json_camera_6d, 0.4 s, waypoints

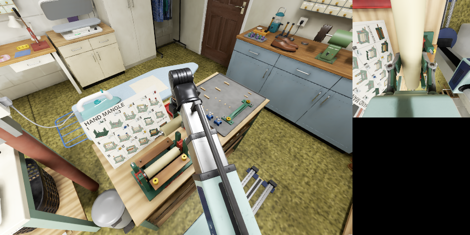R 15 16 666, 0 64 77, 66 58 -48, 46. Base. Head 50 50. Camera 778, 0 -64 -77
{"arm": {"position": [0.015, 0.016, 0.666], "rotation": [0.753, -0.508, 0.417, 0.658, 0.578, -0.483], "gripper": 0.046}, "base": [0.000, 0.000, 0.000], "head": [0.874, 0.874]}

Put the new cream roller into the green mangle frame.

{"arm": {"position": [-0.063, 0.113, 0.604], "rotation": [0.752, -0.505, 0.422, 0.659, 0.577, -0.482], "gripper": 0.019}, "base": [0.000, 0.000, 0.000], "head": [0.874, 0.874]}
